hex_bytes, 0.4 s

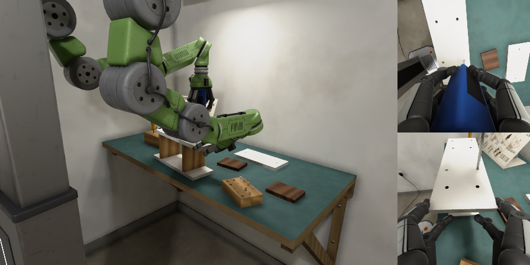R 49 358 996, -50 60 62, 78 0 62, 116, tips 19 -69 146, 18 63 147, -18 29 148, -18 -28 147. L 10 213 1104, 0 100 -2, 85 1 52, 17, tips 21 15 144, 18 -18 145, -18 -17 146, -18 17 145. Base. Camera 503, 0 28 96, 100 0 0

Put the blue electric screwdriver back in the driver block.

8067F080180080080006A80579B7EB8008737EF8008507F48007A37F48767C773B8067FF7B7FB4800800800800800800800800800800800800800800800
